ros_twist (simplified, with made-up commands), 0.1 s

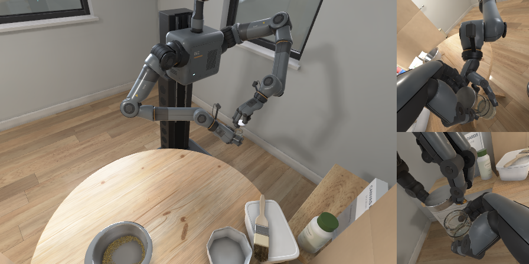R 468 -63 113, 17 81 -57, 96 -26 -8, 42, tips 16 16 123, 26 73 125, 6 76 125, -14 43 57. L 470 -63 205, 0 -1 -100, 22 98 -1, 42, tips 17 -16 124, 26 -75 125, 6 -74 125, -14 -42 57. Camera 904 -822 846, -52 55 -65, 68 73 8

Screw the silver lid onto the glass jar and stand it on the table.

right_twist: {linear: {x: 0.000, y: 0.000, z: 0.000}, angular: {x: 0.00, y: 0.00, z: 0.00}}
right_gripper: {position: 0.027}
right_thumb: {thumb_x: 0.000, thumb_y: 0.000, thumb_z: 0.000}
right_index: {index_x: 0.000, index_y: 0.000, index_z: 0.000}
right_middle: {middle_x: 0.000, middle_y: 0.000, middle_z: 0.000}
right_ring: {ring_x: 0.000, ring_y: 0.000, ring_z: 0.000}
left_twist: {linear: {x: -0.003, y: 0.000, z: -0.039}, angular: {x: 0.05, y: 0.11, z: 0.00}}
left_gripper: {position: 0.027}
left_thumb: {thumb_x: 0.000, thumb_y: 0.000, thumb_z: 0.000}
left_index: {index_x: 0.000, index_y: 0.000, index_z: 0.000}
left_middle: {middle_x: 0.000, middle_y: 0.000, middle_z: 0.000}
left_ring: {ring_x: 0.000, ring_y: 0.000, ring_z: 0.000}
